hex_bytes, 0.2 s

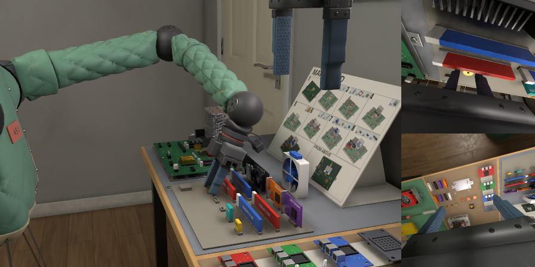R 122 72 513, 0 100 0, -26 0 97, 110. L 19 418 976, -41 91 -11, 26 0 -97, 34. Base. Camera 435, -1 28 96, 100 2 0

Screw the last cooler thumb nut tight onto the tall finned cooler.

800800800800800800000800800800800800800FFA800800800
